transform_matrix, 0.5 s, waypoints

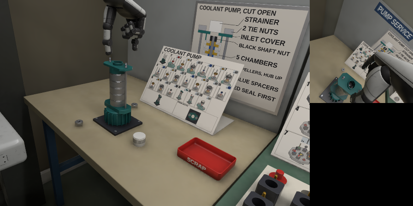R 547 -88 305, 0 -2 -100, 100 9 0, 71, tips 21 4 177, 21 131 178, 8 62 106, -14 57 94, -30 55 84. Base. Camera 46 -711 457, 68 61 -41, 69 -72 7
matrix: -0.089 0.996 -0.003 0.547 0.996 0.089 -0.017 -0.088 -0.017 -0.004 -1.000 0.305; gripper: 0.071; thumb: 0.021 0.004 0.177; index: 0.021 0.131 0.178; middle: 0.008 0.062 0.106; ring: -0.014 0.057 0.094; little: -0.030 0.055 0.084
base: 0.000 0.000 0.000

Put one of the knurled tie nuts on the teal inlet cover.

matrix: -0.437 0.899 0.001 0.596 0.899 0.437 -0.009 -0.107 -0.009 -0.003 -1.000 0.316; gripper: 0.042; thumb: 0.021 0.023 0.172; index: 0.021 0.108 0.169; ring: -0.014 0.057 0.093; little: -0.030 0.056 0.084
